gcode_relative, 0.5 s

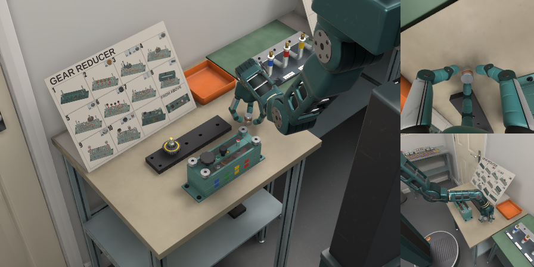R 527 -129 29, 1 0 -100, -72 69 0, 39, tips 0 -28 153, 24 14 152, -24 14 152. Base. Camera -499 666 1243, 61 -36 -71, -53 -85 -1

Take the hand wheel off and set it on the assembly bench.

G91 G1 X-1.9 Y3.3 Z47.3 A0.0 B0.0 C2.1 S55.7
M100 (thumb) 0.0 -8.0 -0.1
M100 (index) 6.9 4.0 0.0
M100 (middle) -7.5 4.2 -0.1
